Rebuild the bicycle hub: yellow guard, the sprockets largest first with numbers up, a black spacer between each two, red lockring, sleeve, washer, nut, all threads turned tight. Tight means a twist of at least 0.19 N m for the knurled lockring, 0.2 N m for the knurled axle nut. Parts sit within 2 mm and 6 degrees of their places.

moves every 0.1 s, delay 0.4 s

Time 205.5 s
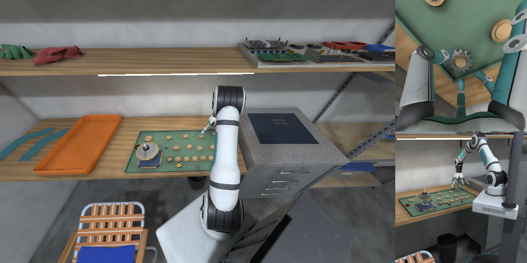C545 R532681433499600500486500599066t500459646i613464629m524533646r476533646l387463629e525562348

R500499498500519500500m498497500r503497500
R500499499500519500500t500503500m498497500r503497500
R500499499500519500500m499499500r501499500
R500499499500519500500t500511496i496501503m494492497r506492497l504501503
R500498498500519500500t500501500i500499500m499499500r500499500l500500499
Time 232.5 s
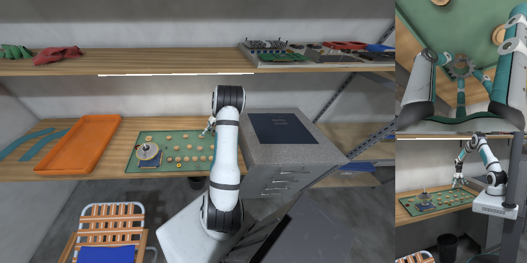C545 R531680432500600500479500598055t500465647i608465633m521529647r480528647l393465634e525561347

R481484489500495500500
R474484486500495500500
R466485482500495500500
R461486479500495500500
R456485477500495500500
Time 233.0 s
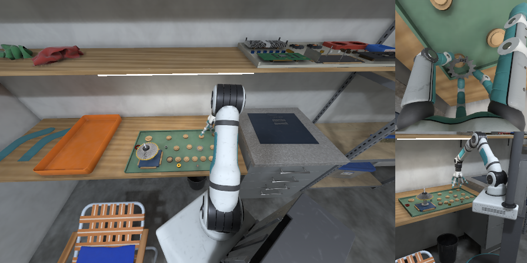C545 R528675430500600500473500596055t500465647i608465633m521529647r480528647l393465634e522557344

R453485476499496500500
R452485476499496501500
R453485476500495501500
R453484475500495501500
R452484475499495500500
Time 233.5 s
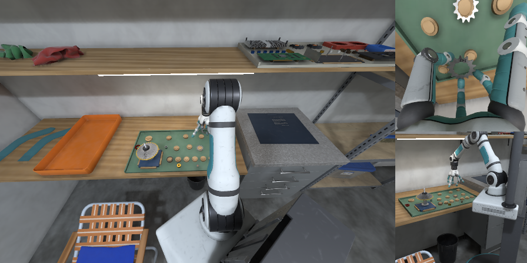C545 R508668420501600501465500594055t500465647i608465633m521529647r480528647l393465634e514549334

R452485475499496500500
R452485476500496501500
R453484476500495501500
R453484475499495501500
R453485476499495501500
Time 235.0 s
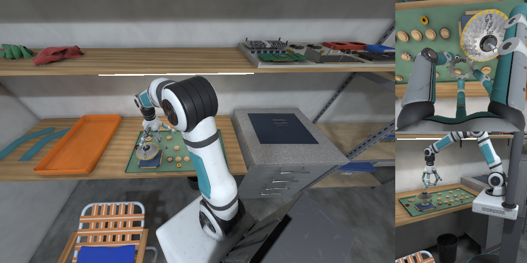C545 R436646384500600501442500582055t500465647i608465633m521529647r480528647l393465634e495541313

R489513494500496501500
R493518496500495501500
R496521497500495500500
R499519498500495500500
R501515499500496500500
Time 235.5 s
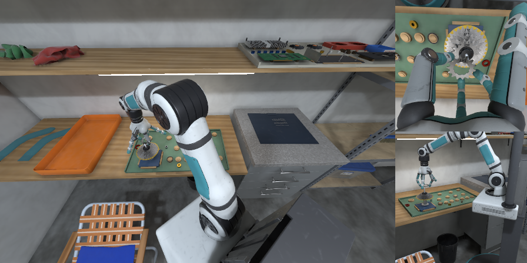C545 R423646378500600500436500576055t500465647i608465633m521529647r480529647l393465634e490543312

R502509500500497501500r500498500
R501505500500497501500
hold
hold
hold
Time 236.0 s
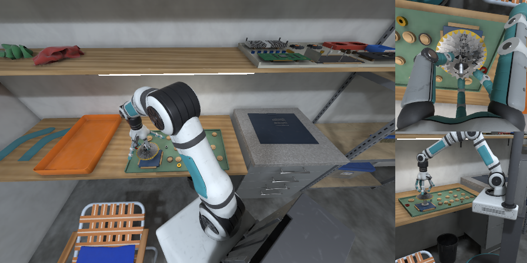C545 R421656377500600500429500571055t500465647i608465633m521529647r480529647l393465634e486545315

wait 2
R502499500
R503499501
hold
R502499500
Rm498498499r502499499
hold
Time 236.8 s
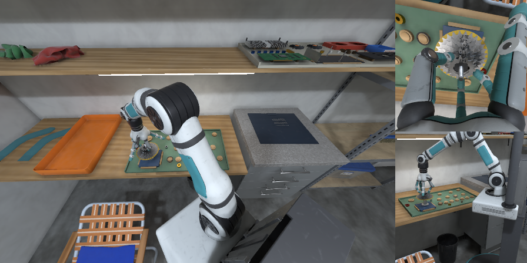C545 R420657377500600500427500569055t500465647i608465633m521529647r479528647l393465634e486546315

R501500499500500499500
R501501499500500498500
R500502499
R500502500
R501501500
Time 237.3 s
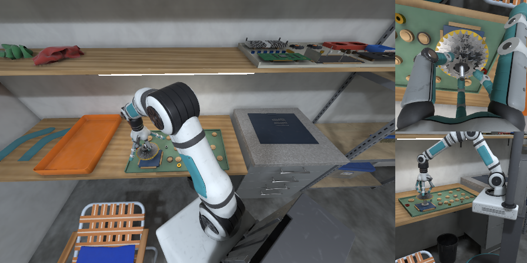C545 R421657377500600500427500569054t500465647i608465633m521529647r480529647l393465634e486546315

R502500500
R502500500
hold
R501500500
R501500499
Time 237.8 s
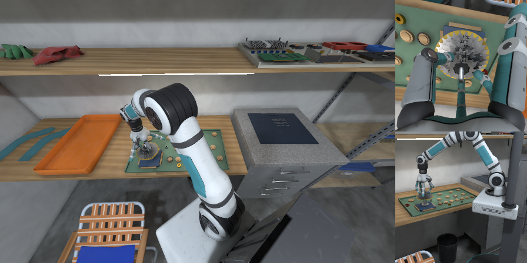C545 R421659377502600500427501569054t500465647i608465633m521529647r480529647l393465634e485546316

R501500499
R502500500
R502500500t500502500m499499500r500499500
Rt500501500m500500501r500499500
Rt500499500m500501500r500501500
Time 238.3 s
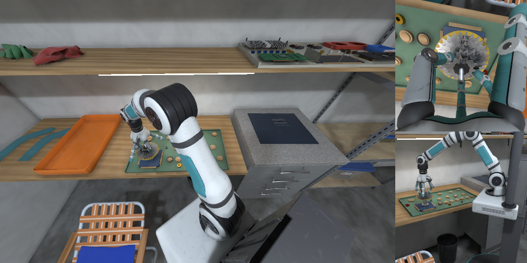C545 R421659377502600500427501569054t500465647i608465633m521529647r480529647l393465634e485547316

Rm501501500r500501500
Rt500498500r499502500
Rm501501500
Rt500495500m503504500r497504500
Rt500494500i502499498m504505500r496504500l497499497
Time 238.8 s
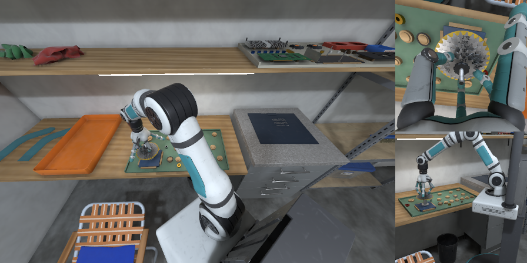C545 R421660377502600500427501569056t500464647i608465633m521530647r480529647l393465634e485547316

R501499500i503499497m503504500l496499496
Ri504499496l496498496
Rl496499497
hold
Ri503499498l499500499
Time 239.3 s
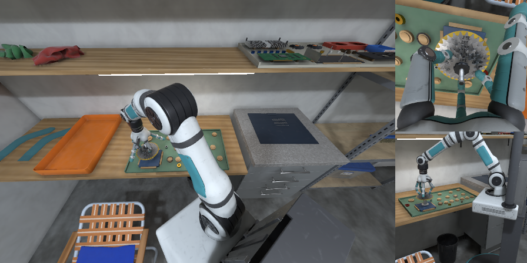C545 R421660377502600500427501569068t500458647i609464633m525534647r476533647l391465633e485547316

hold
Ri504499496l499499498
Rl497499497
Rl498499498
R501498500500498500500t500505500m497496500r503497500l497499497
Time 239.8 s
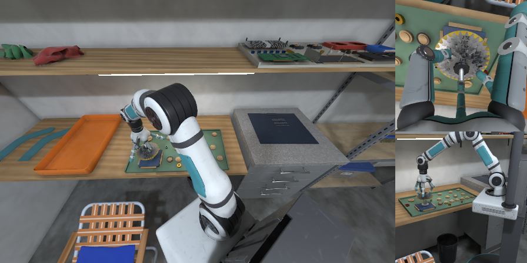C545 R421660377502600500427501569070t500457647i610464632m525535647r475534647l389464631e484547316

R501496500500494500500t500506500m496495500r504495500
R502492499500490500500t500506500
R502486499500485500500t500506500m496495500r503495500
R503482500500482500500t500505499i499500501m497496499r502497499
R505478500499481501500t500513495i496501504m493490496r507490496l500500499
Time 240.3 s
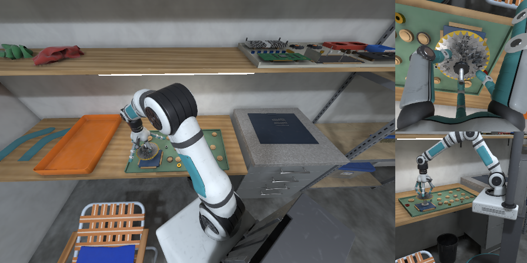C545 R421659377502600500425501566063t500461647i613463629m523532647r477532647l390464632e485547316

R508478499499482501500t500502499i500500501m499498499r501498499l497499497
R510481499500482500500t500498501r500500501l497499498
R514487499500482500500m502503502l498499498
R517494498500481500500l497499497
R521501498500481500500
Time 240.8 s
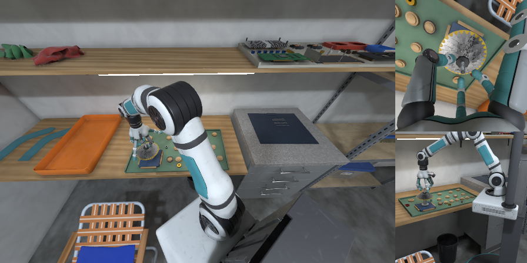C545 R422651377501600500409501542043t500472644i612464630m518524645r482524645l391465633e487544314

R525507497500482500500
R528511498500482501500
R529515497500482501500
R528517497500482500500
R527518497500481500500
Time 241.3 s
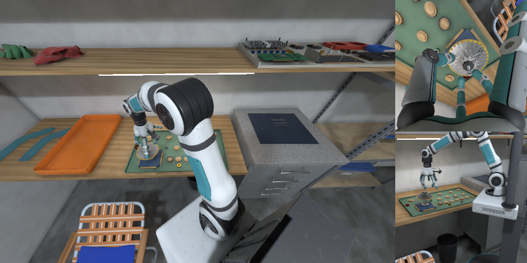C545 R431648376501600500400501505050t500467647i611464631m519527647r481526647l388463630e494540309

R526519498500481500500
R525520497500482500500i502499498
R523521498500482500500
R520523498500482500500
R517524498500482500500
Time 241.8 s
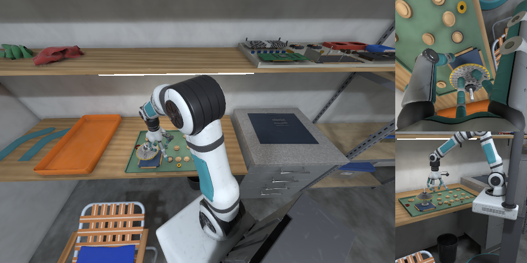C545 R444657375500600500403500474050t500467647i611464631m519527647r481526647l388463629e498539308

R513524498500481500500
R509522499501481500500
R506520499501482500500
R504516499500482500500
R503513499500482500500
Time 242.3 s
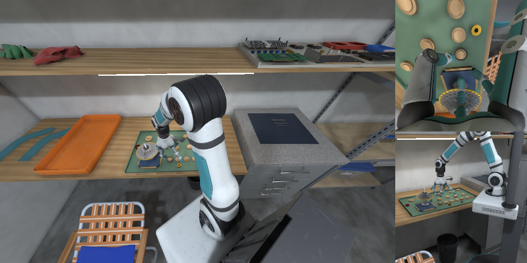C545 R454669374499600499418499443050t500467647i613463629m519527647r481526647l388463629e499539311

R502509500500483500500
R502506499500487500500
R501503500501492500500
hold
hold
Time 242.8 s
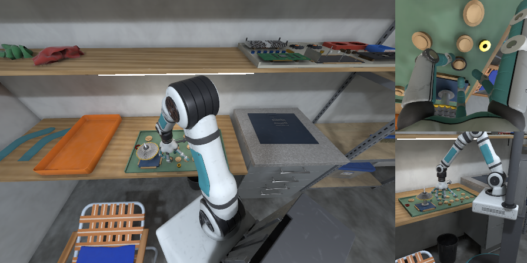C545 R456679373500600500442500418050t500467647i613463629m519527647r481526647l388463629e497542316

hold
R498502500
R494506500
R492512501
R493516501
R497513500
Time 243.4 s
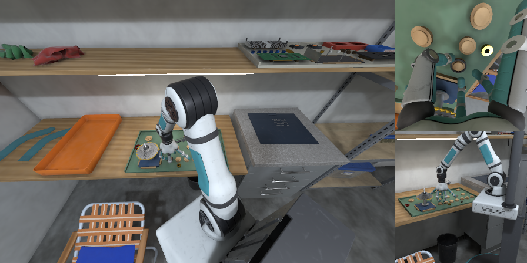C545 R457680373500600500451500413050t500467647i613463629m519527647r481526647l388463629e496542317

R500508499
R501503499
hold
hold
Rt500503500m498497500r502497500
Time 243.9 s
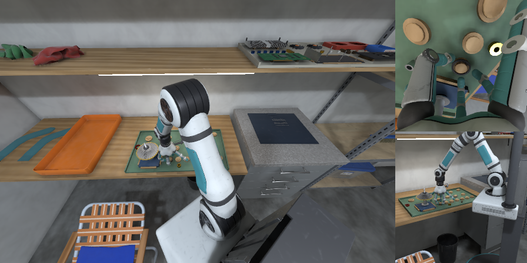C545 R453687374500600500451500413050t500467647i613463629m519527647r481526647l388463629e492546321

Rt500507500m497495500r503496500
Rt500510500r503495500
Rt500505500m497495500r503495500
Rt500501500m499499500r501499500
Rt500503498i498501501m497496498r503496498l502501501
Rt500505497i496502504r503496497l506502505
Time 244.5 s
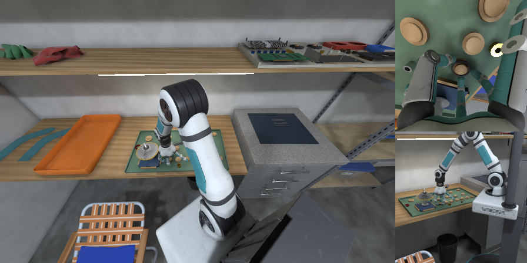C545 R453688374500600500451500413042t500471647i613463629m517524647r483524647l388463629e491546321

Rt500507498i494502505m496495498r504495498l506502505
Ri494502505m497496498l505501504
R501497500t500506498i494502505l505502504
R501495500i494502505r504495498l506502504
R501494500i494502504l505502504
R504491499i496501503l505501503
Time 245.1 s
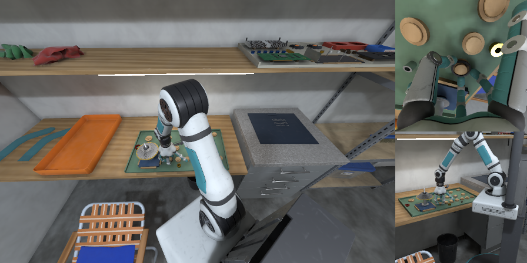C545 R453688374500600500451500413039t500474647i608465634m516522647r483523647l393465634e491546321

R507487499l504501503
R509486499i497501502
R509488499i498501501
R507491499
Ri499500500
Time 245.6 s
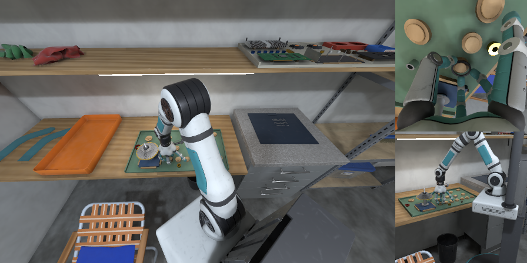C545 R454684374500600500451500413039t500474647i601467639m517522647r483523647l400467639e493545320

hold
hold
R501499500
R501498500
R501494500
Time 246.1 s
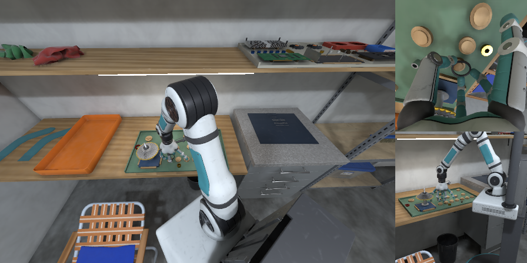C545 R456680373500600500451500413039t500474647i598468640m517522647r483523647l402468640e496542317

R500487500
R497476500
R493466500
R486460501
R478458502
R470461502499500500500
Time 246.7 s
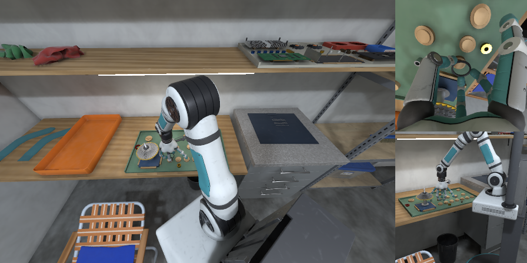C545 R456675374500600501451500413039t500474647i598468640m517522647r483523647l402468640e498541314

R466465502
R463468503
R462471503
R464478503
R467487502
